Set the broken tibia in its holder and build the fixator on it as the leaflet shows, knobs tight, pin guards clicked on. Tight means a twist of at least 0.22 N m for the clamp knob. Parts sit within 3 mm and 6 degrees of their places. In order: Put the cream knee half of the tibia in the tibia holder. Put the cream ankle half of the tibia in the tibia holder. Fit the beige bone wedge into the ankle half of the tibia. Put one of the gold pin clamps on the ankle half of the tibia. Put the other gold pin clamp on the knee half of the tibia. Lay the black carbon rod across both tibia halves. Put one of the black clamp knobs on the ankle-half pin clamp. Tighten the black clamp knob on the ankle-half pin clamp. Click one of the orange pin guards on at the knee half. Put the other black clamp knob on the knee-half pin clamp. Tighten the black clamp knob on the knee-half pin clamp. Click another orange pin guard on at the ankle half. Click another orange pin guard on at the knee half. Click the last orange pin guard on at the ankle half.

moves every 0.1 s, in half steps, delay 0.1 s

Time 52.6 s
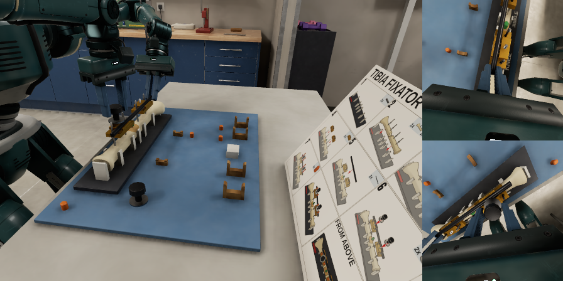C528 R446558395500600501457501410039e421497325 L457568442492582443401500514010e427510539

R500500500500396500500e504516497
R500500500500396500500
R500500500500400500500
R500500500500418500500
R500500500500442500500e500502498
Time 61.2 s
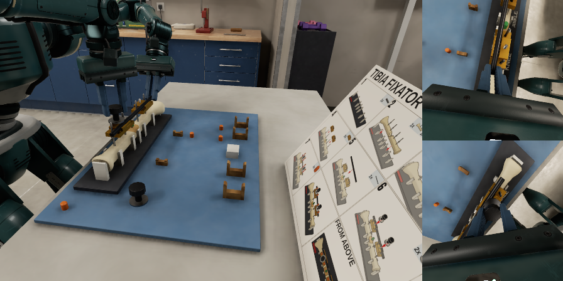C528 R446559395500600501416501446030e420495325 L457568442492582443401500514010e427510539

R500500500500604502500e493478507
R500500500500604500500
R500500500500604500500
R500500500500604500500
R500500500500604500500e491472511
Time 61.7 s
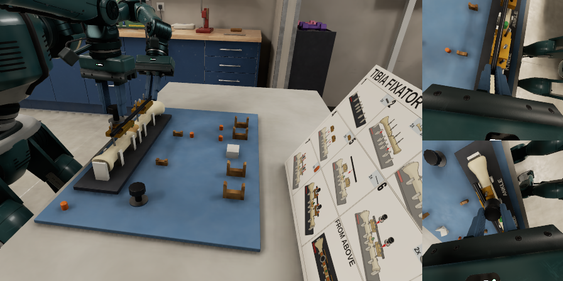C528 R446559395500600501408499540030e418489327 L457568442492582443401500514010e427510539

R500500500500604500500
R500500500500604500500
R500500500500604500500e490472514
R500500500500606500500
R500500500500604500500
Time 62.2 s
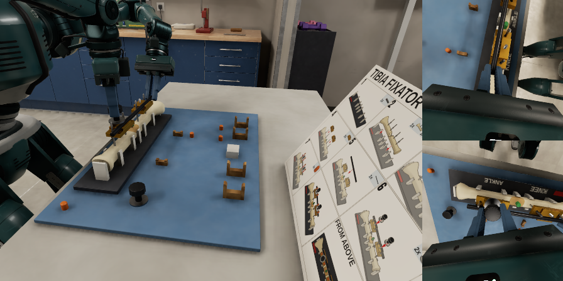C528 R446559396500600501484499599030e416482330 L457568442492582443401500514010e427510539

R502500500500604500500e488470518
R502500498500604500500
R500500498500604500500
R500502498500604500500e483468525
R502502500500604500500
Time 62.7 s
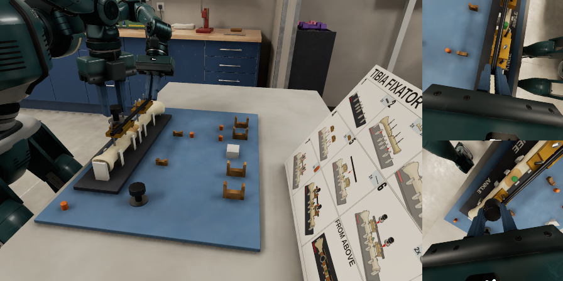C528 R446559396500600501574500568030e413474335 L457568442492582443401500514010e427510539

R502500500500600500500
R502500498500582500500
R500500498500556500510
R500500500500510500509
R500500500500464500500
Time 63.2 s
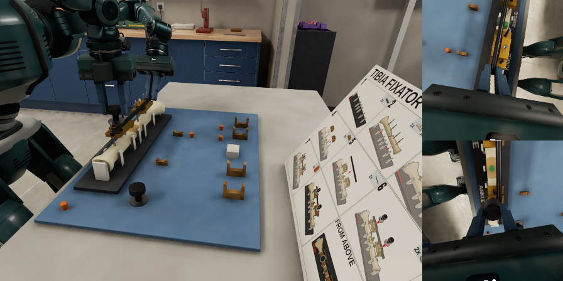C528 R446559395499600501600501502036e409467342 L457568442492582443401500514010e427510539

R500500500500428498500
R500500500500406498500
R500502500500398500500
R502502500500396500500
R500500500500396500500
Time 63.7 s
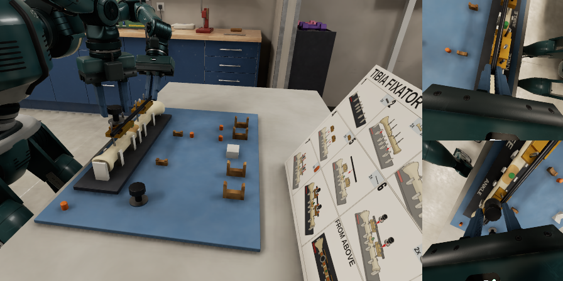C528 R446559395500600501570500572039e412473336 L457568442492582443401500514010e427510539

R500500500500396500500e512526482
R500500500502396500500
R500500502502396500500
R500500500500396500500
R500500500500396500500e509522489
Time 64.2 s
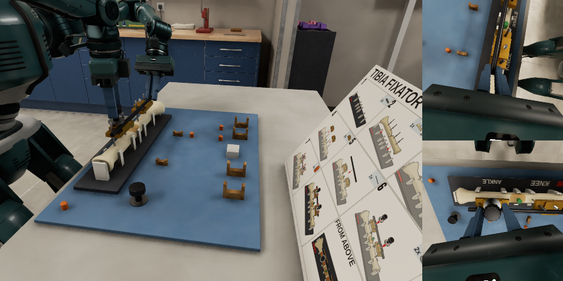C528 R446559395500600501478499598039e416481330 L457568442492582443401500514010e427510539

R500500500500396500500
R500500500500396500500
R500502500500396500500
R500500500502396500500e505520491
R500500502502396500500
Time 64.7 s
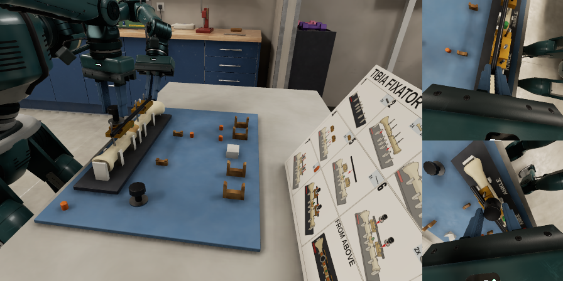C528 R446559395499600501406499535039e418489327 L457568442492582443401500514010e427510539

R500500500500396500500
R500500500500396500500
R500500500500396500500
R498502500500396500500e503514494
R500502500502396500500
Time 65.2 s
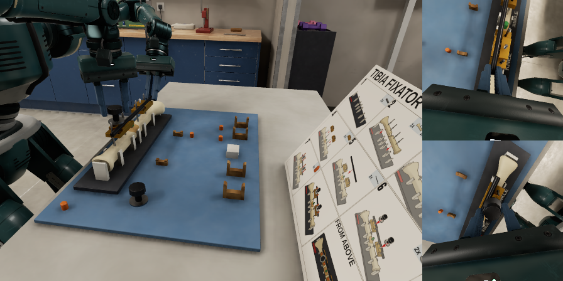C528 R446559395499600501419500441039e420495325 L457568442492582443401500514010e427510539

R500500502502396500500
R500500500500396500500
R500500500500396498500e504514497
R500500500500396498500
R500500500500394500500
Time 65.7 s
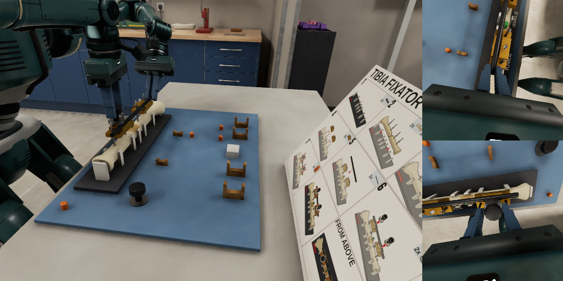C528 R446559395500600501505501400039e421500324 L457568442492582443401500514010e427510539

R500500500500398500500
R500500500500418500500e502508500
R500500500500442500500
R500500500500468500500
hold
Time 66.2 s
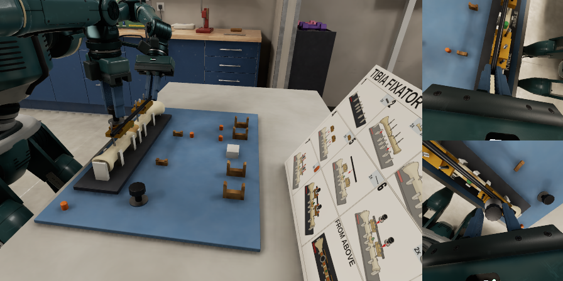C528 R446559395500600501572501431039e422503324 L457568442492582443401500514010e427510539

hold
R500500500500524500461
R500500500500548500500
R500500500500574500500
R500500500500594500500e497482505
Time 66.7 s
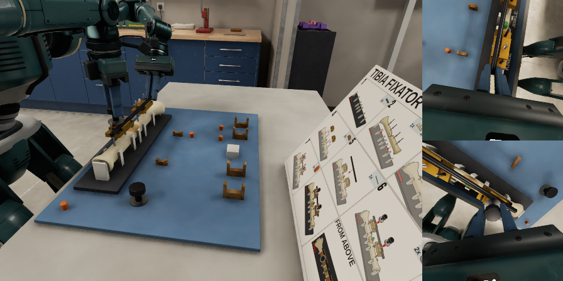C528 R446559395500600501555501416030e422503324 L457568442492582443401500514010e427510539

R500500500500602500500
R500500500498604502500
R498500500498604502500e497480505
R498500500500604500500
R498502500500604500500
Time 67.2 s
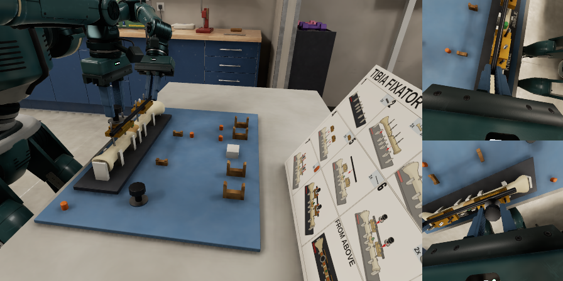C528 R446559395500600501462501408030e421499325 L457568442492582443401500514010e427510539

R500502500500606502500e495478507
R500502502500606502500
R498500502500604502500
R498500500500604502500e493478505
R498500500500604502500
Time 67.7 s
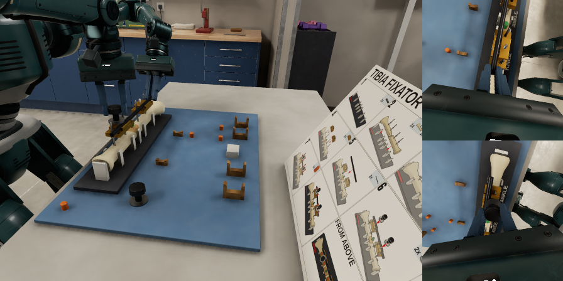C528 R446559395500600501402500482030e419493326 L457568442492582443401500514010e427510539

R498500500498604500500
R500500500498604500500
R500500500500604502500e491474511
R500500500500604500500
R500500500500604500500
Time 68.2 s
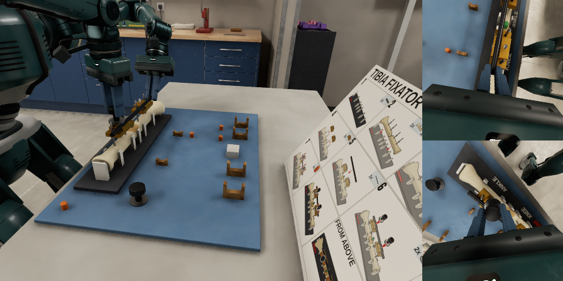C528 R446559395500600501438499579030e417485329 L457568442492582443401500514010e427510539

R500500500500604500500
R500500500500606500500e490470516
R500500500500606500500
R500500500500604500500
R502500500500604500500e486470518
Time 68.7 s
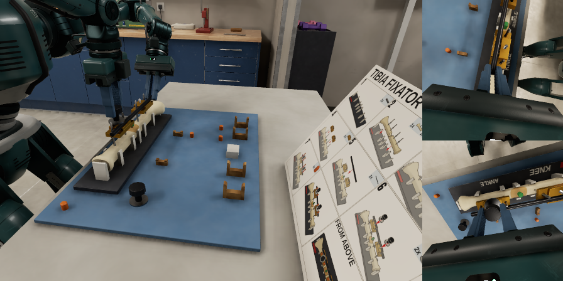C528 R446559396500600500523500597030e415479332 L457568442492582443401500514010e427510539

R502500500500604500500
R502500498502604500500
R500500498502604498500
R500500498500602498500e482466527
R502500498500582500500
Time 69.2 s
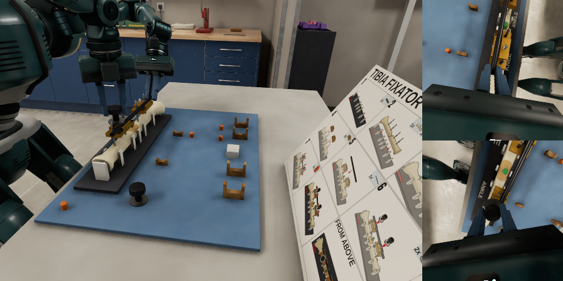C528 R446559396500600501594500534030e412471337 L457568442492582443401500514010e427510539

R502500498500556500510
R502500498500510500500
R500500500500464498500
R500500502500428498500
R500500500500406500500
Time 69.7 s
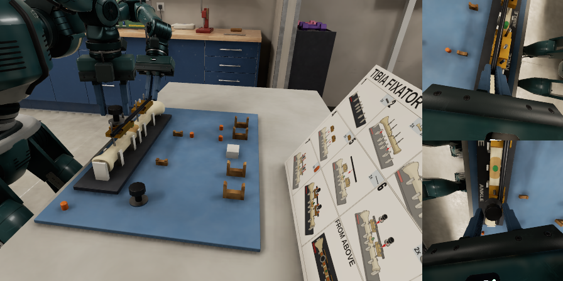C528 R446559395500600501598500522040e410469340 L457568442492582443401500514010e427510539

R500500500500398500500
R500500500500396500500
R500502500500396500500
R500502500500396500500e510526483
R498500500500396500500
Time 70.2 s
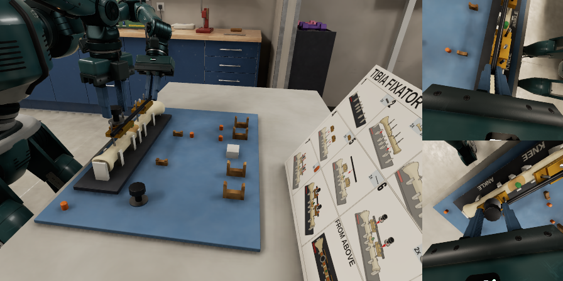C528 R446559395500600501537499593040e414478333 L457568442492582443401500514010e427510539

R500500500500396500500
R500500500502396500500
R500500500502396500500e508524487
R500500500500396500500
R500500502500396500500
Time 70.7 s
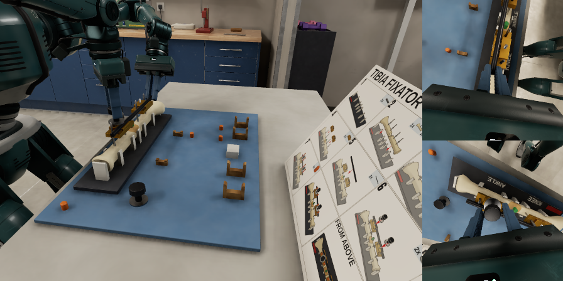C528 R446559395500600501442499582040e417485329 L457568442492582443401500514010e427510539

R500502500500396500500
R500502500500396500500e507520493
R500500500500396500500
R500498500502396500500
R500500500502396500500
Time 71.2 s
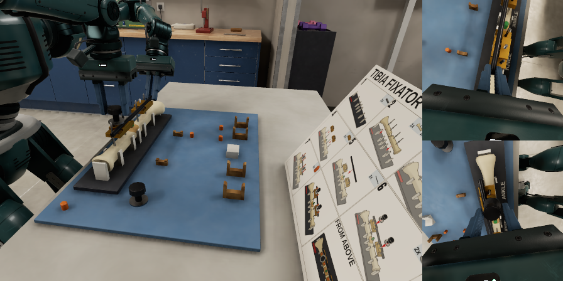C528 R446559395499600501400499496040e419491327 L457568442492582443401500514010e427510539

R500502500500396500500e506516497
R500500502500396498500
R500500500500396498500
R500500500500396500500
R500500500500396500500e504516497
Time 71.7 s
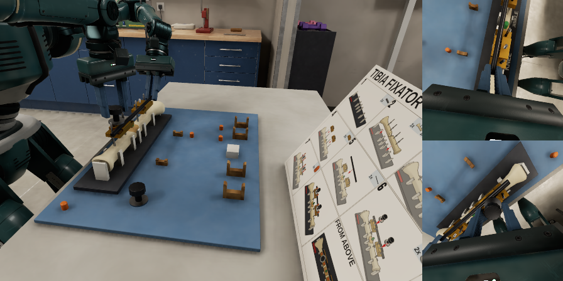C528 R446559395500600501448501414040e421497325 L457568442492582443401500514010e427510539

R500500500500396500500
R500500500500396500500
R500500500500396500500e504514497
R500500500500400500500
R500500500500418500500
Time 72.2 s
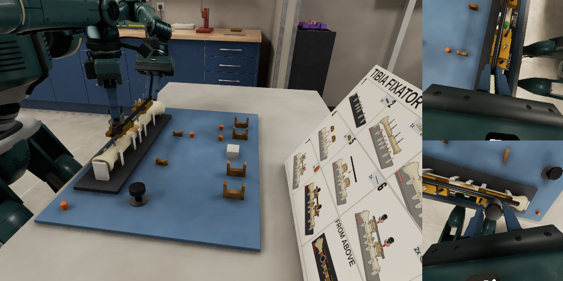C528 R446559395500600501543501410040e422502324 L457568442492582443401500514010e427510539

R500502500500440500500
R500500500500468500500
hold
R500500500
hold
R500500500500504500485
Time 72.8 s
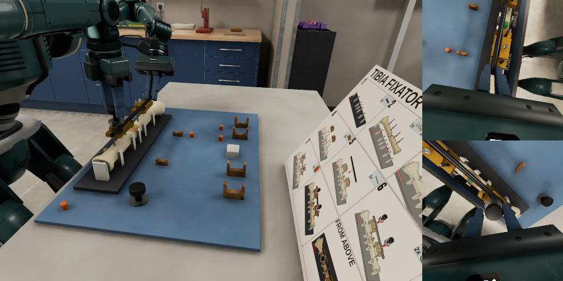C528 R446559395499600501573501432040e422504324 L457568442492582443401500514010e427510539

R500500500500522500500
R500500500500546500500e498490502 L500500500500500500512
R500500500500574500500
R500500500500596500500e496484503
R500502500500604500492
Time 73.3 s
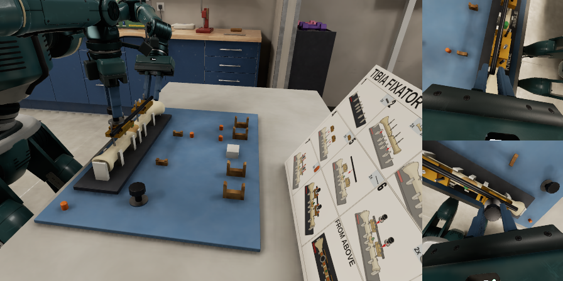C528 R446559395500600501546501411030e422503324 L457568442492582443401500514022e427510539

R500502500498606500500e497480505
R500502500498606502500
R500502500500606502500
R498502500500606500500e495478505
R498502500498608500500
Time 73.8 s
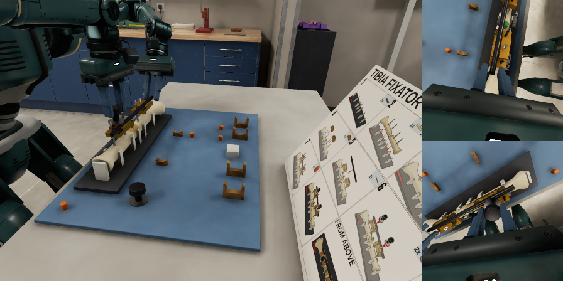C528 R446559395500600501450501413030e421498324 L457568442492582443401500514022e427510539

R498502500498608502500
R500502500500606502500e495480507
R498502502500606502500
R498502502500606500500
R498502500500606500500e493476509
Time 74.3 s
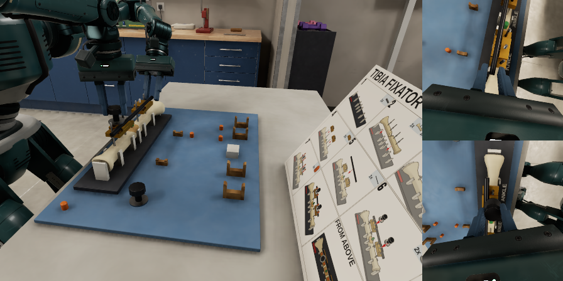C528 R446559395500600501400500497030e419492326 L457568442492582443401500514022e427510539

R500500500500606502500
R500500500500606502500
R500500500500606500500e491474511
R500502500500608500500
R500502500500608500500
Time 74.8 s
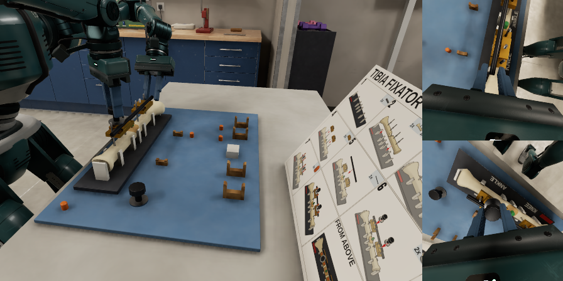C528 R446559395500600501444499583030e417486328 L457568442492582443401500514022e427510539

R500502500500606500500e488472516
R500502500500606500500
R500502500500606500500
R502502498500604500500
R502502498500586500500e488472518
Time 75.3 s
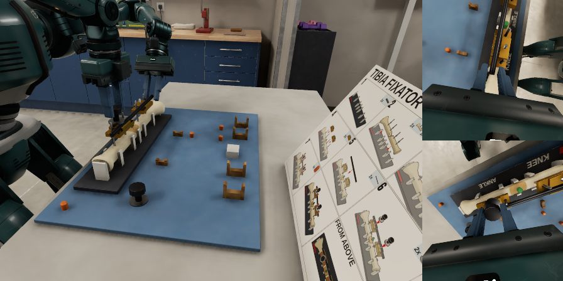C528 R446559396500600501539500592031e414478333 L457568442492582443401500514022e427510539

R500500498500564500500
R500500500500556500500
R500500500500554500500
R500500498500552500500
R500500498500548502500
